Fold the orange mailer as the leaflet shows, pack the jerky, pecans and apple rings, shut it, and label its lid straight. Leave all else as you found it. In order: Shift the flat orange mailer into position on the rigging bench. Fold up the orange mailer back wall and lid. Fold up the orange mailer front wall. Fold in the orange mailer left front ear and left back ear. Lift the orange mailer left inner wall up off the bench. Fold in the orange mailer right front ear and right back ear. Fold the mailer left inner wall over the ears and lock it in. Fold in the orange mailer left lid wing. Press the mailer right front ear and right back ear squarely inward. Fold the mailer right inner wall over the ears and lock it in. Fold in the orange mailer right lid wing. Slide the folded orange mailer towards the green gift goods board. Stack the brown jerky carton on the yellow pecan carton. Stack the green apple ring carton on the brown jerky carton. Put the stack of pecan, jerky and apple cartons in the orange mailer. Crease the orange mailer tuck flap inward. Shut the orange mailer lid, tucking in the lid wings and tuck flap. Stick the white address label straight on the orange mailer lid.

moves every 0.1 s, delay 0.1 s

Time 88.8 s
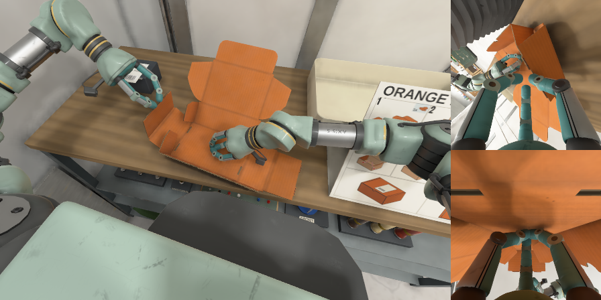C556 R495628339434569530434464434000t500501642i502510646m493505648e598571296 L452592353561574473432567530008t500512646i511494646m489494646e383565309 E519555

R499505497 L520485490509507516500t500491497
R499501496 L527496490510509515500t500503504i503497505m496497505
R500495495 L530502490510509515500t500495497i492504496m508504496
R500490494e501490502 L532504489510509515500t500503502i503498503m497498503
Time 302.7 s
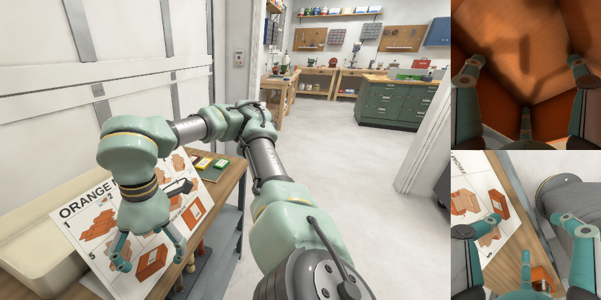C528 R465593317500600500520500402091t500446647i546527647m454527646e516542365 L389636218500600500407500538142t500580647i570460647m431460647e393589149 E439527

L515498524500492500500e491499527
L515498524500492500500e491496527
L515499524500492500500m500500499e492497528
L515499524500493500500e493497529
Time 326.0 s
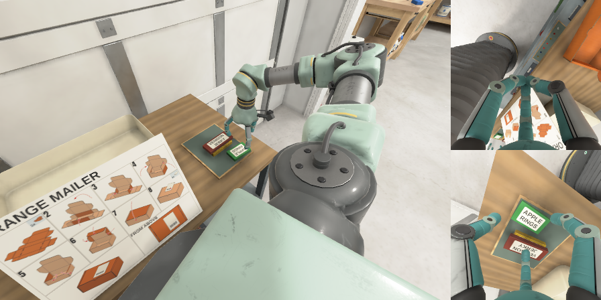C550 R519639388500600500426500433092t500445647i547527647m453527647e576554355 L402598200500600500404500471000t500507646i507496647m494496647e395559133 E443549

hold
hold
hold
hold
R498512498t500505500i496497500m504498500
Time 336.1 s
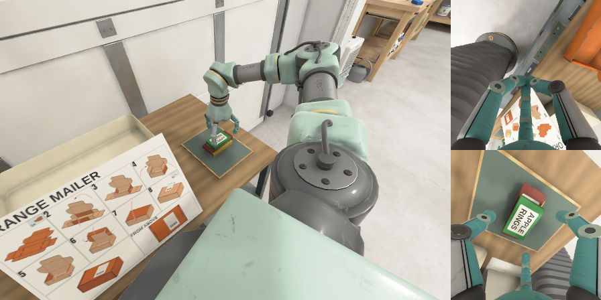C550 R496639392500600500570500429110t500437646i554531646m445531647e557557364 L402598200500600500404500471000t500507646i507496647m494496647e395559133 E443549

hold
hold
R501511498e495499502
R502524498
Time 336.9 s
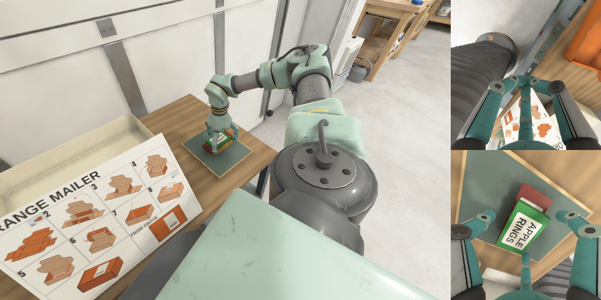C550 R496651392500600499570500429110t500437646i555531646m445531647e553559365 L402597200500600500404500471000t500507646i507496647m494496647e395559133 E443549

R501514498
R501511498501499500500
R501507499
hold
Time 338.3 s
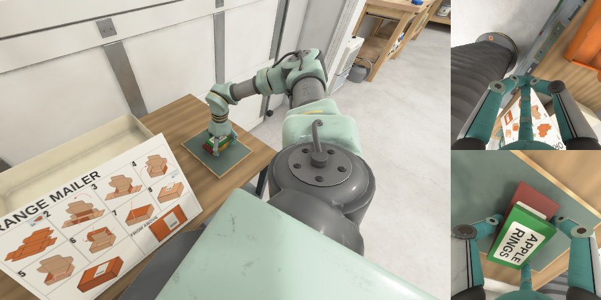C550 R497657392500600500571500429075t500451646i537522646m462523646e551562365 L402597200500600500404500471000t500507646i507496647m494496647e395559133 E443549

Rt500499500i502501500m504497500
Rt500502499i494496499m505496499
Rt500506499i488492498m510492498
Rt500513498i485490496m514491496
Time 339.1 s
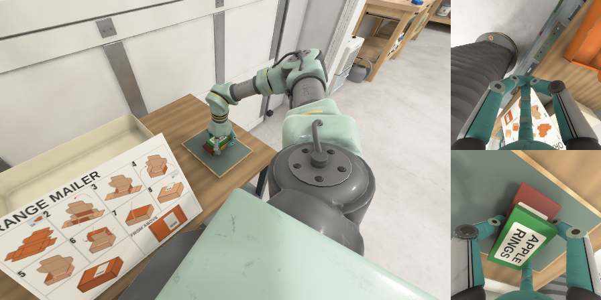C550 R497658392500600500571500429060t500454647i528519645m472519645e551562365 L402597200500600500404500471000t500507646i507496647m494496647e395559133 E443549

R501498499
R501496499
R500493499i495489498m504489498
R500488499
R500485499
R500483499i491492497m509493497
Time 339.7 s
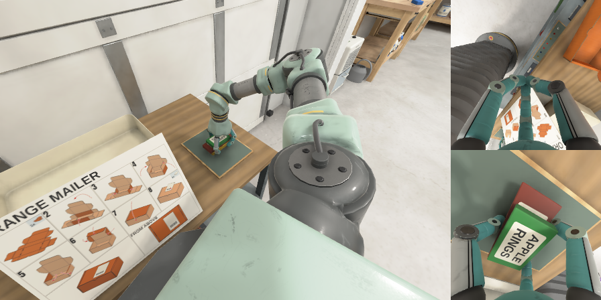C550 R497656392500600500571500429060t500454647i528519646m472519646e552561365 L402597200500600500404500471000t500507646i507496647m494496647e395559133 E443549

R500483499
R500482499
R501486499
R501491499m506491497
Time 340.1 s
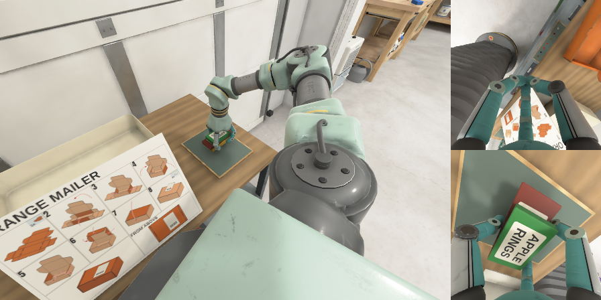C550 R496650392500600500571500429058t500454647i527519646m474519645e554559365 L402597200500600500404500471000t500507646i507496647m494496647e395559133 E443549

hold
hold
hold
R500484499
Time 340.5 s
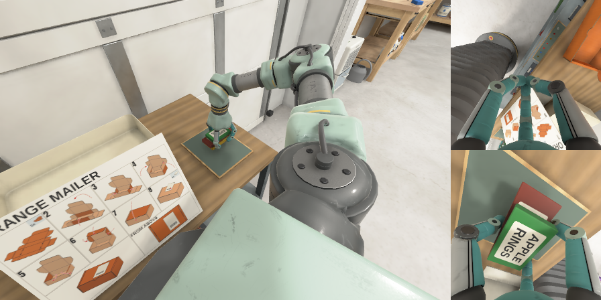C550 R497648392500600500571500429058t500454647i527519646m474519645e554559365 L402597200500600500404500471000t500507646i507496647m494496647e395559133 E443549

R500470499
R500460499
R501459498i494491497m505491498
R501460498
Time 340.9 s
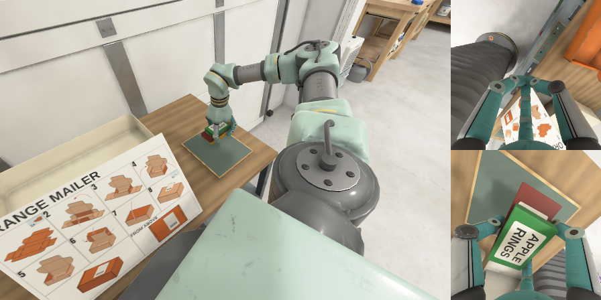C550 R497638392500600500571500429058t500454647i526519646m474519645e557557364 L402597200500600500404500471000t500507646i507496647m494496647e395559133 E443549

R500460497
R500462493
R499464487500499500500
R500468480
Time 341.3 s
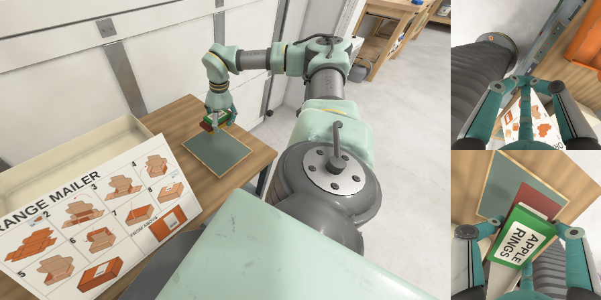C550 R496625391500600500571500429058t500454647i526519645m474519645e560554363 L402597200500600500404500471000t500507646i507496647m494496647e395559133 E443549

R499471473500498500500i495490497m505490497
R499475466500497500500
R498477459499496500500i493492497m507492497
R498480453499496500500
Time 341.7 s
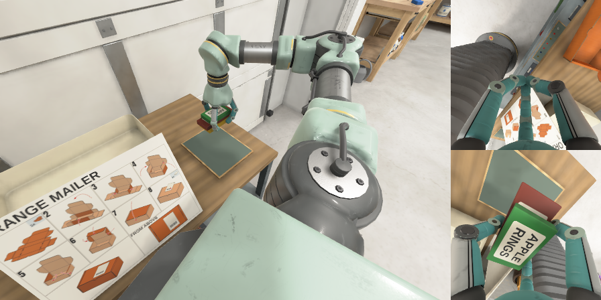C550 R496615380500600501573501431058t500454647i526519645m474519645e564552362 L402597200500600500404500471000t500507646i507496647m494496647e395559133 E443549

R497481450500496500500
R497483448500496500500
R496483448500495500500
R493485449499495500500
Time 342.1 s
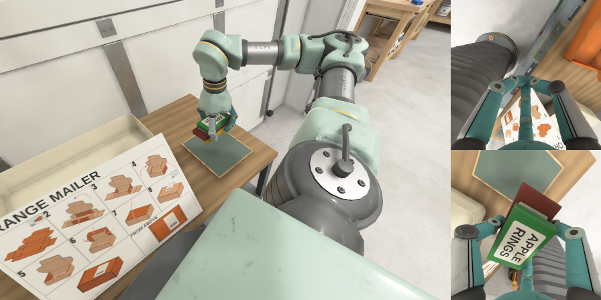C550 R495608362499600501576501435058t500454647i526519645m474519645e566551361 L402597200500600500404500471000t500507646i507496647m494496647e395559133 E443549

R489486451499496500500e480491507
R486488452499496499500
R483489453
R480491454499497500500
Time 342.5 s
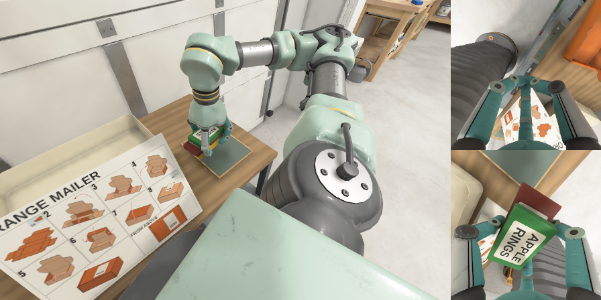C550 R490604344500600500580500440058t500454647i526519645m474519645e559549363 L402598200500600500404500471000t500507646i507496647m494496647e395559133 E443549

R477492455500497500500
R474493457500497500500
R471495458500497500500e437489507
R468496459
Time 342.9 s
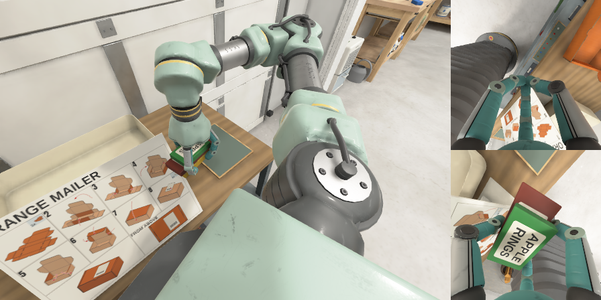C550 R482601328500600501582500443058t500454647i526519645m474519645e541545368 L402598200500600500404500471000t500507646i507496647m494496647e395559133 E443549

R466497460499498501500
R464498460499498501500
R463498460499498501500
R463498461500498500500
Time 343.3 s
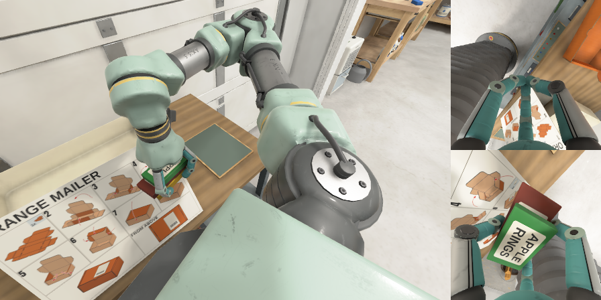C550 R469601313500600500584500445058t500454647i526519645m474519645e516543367 L402598200500600500404500471000t500507646i507496647m494496647e396559133 E443549

R463498461500498500500
R464499461500498500500
R464499461499498501500
R464499462499498501500
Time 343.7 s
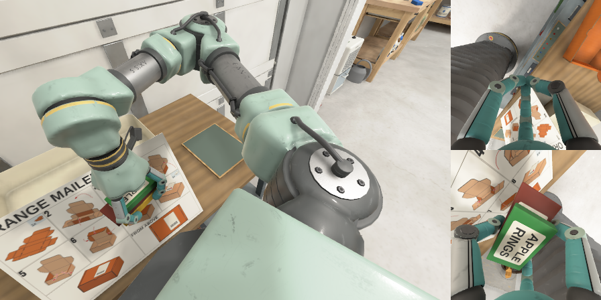C550 R455601298501600500585500447058t500454647i526519645m474519645e491542360 L402598200500600500404500471000t500507646i507496647m494496647e396559133 E443549

R464498462500498501500
R464498462500498501500
R466498464500498501500
R477499476
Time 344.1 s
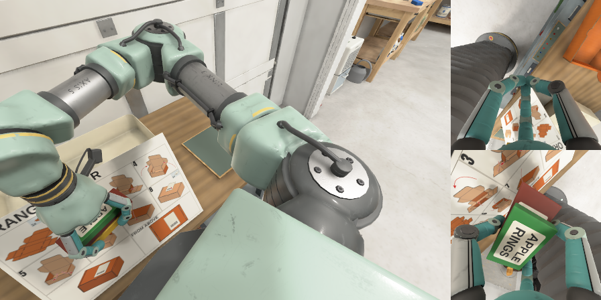C550 R441601283500600500586500450058t500454647i526519645m474519645e472542348 L402598200500600500404500471000t500507646i507496647m494496647e396559133 E443549

hold
R500498499
hold
hold
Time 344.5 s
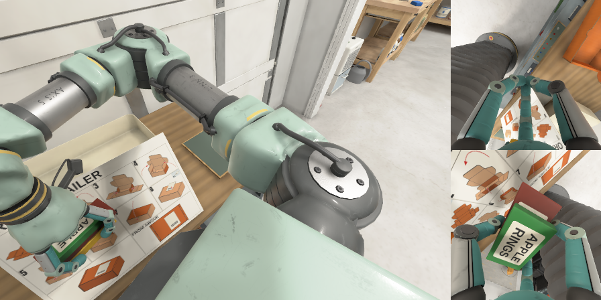C550 R436601279500600500587500450058t500454647i526519645m474519645e466542343 L402598200500600500404500471000t500507646i507496647m494496647e396559134 E443549

hold
hold
B500502500
B501507500
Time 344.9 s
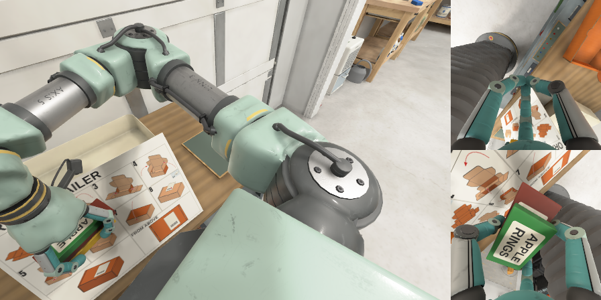C550 R436601279500600500587500450058t500454647i526519645m474519645e466542342 L402598200500600500404500471000t500507646i507496647m494496647e396559133 E443549

B503514500
B505521499
B507529499
B508536499
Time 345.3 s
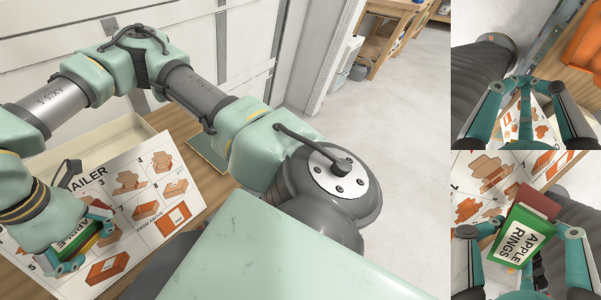C550 R435601279499600500587500450058t500454647i526519645m474519645e465542342 L402597200500600499404499471000t500507646i507496647m494496647e396559133 E443549

R499499497 B509542500
B510547499
B511552499
B511556499
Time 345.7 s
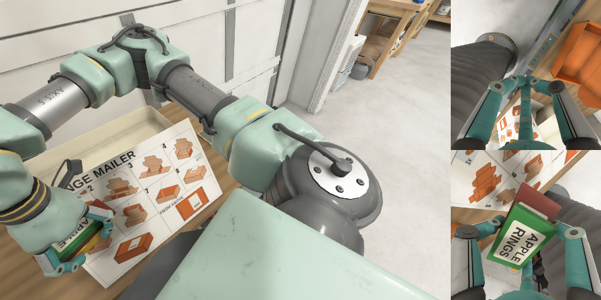C550 R436601279500600500587500450058t500454647i526519645m474519645e467542344 L402598200500600500404500471000t500507646i507496647m494496647e398559135 E443549

B512559499
B513561499
B513563499
B513563499
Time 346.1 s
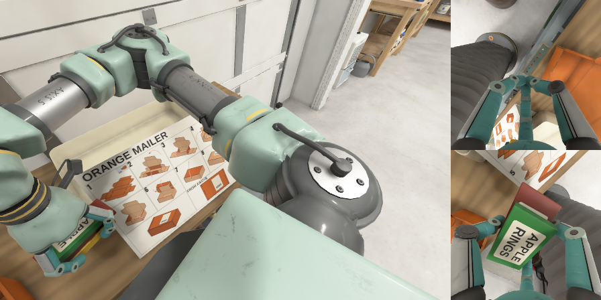C550 R436601279500600500587500450058t500454647i526519645m474519645e468542345 L402598200500600500404500471000t500507646i507496647m494496647e398559136 E443549

B513562499
B513560499
B513558499
B512555499
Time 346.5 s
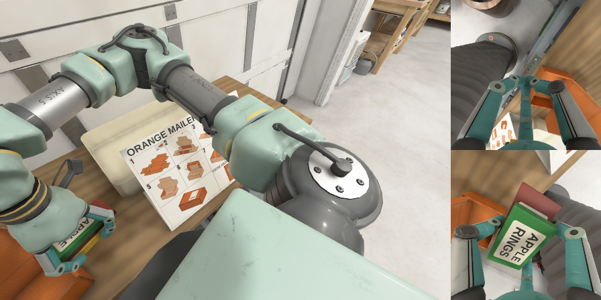C550 R436601279500600500587500450058t500454647i526519645m474519645e469542345 L403598200500600500404500471000t500507646i507496647m494496647e399559136 E443549

B511551499
B509546499
B508540499
B507533499
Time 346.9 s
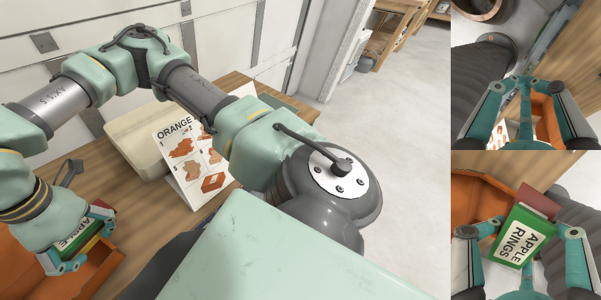C549 R437601279500600500587500450058t500454647i526519645m474519645e469542345 L403598200500600500404500471000t500507646i507496647m494496647e398559136 E443549

B506527499
B504520500
B503512500
hold
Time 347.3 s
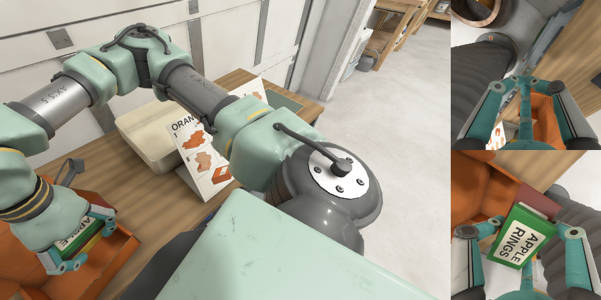C549 R437601280500600500587500450058t500454647i526519645m474519645e468542344 L403598201500600500404500471000t500507646i507496647m494496647e397559136 E443549

hold
hold
hold
hold
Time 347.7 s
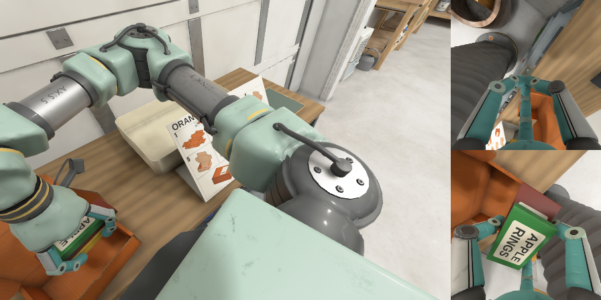C550 R436601279500600500587500450058t500454647i526519645m474519645e466542343 L403597200500600500404500471000t500507646i507496647m494496647e395559134 E443549

hold
hold
hold
hold
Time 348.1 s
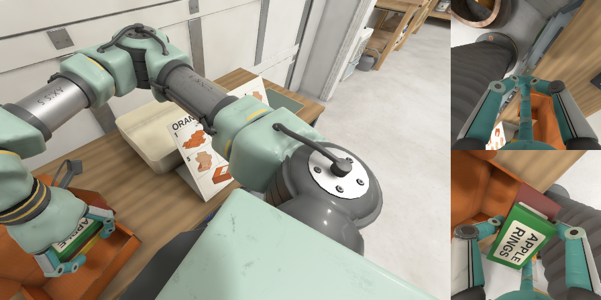C550 R436601279500600500587500450058t500454647i526519645m474519645e466542343 L402598200500600500404500471000t500507646i507496647m494496647e396559134 E443549

hold
hold
hold
E507502
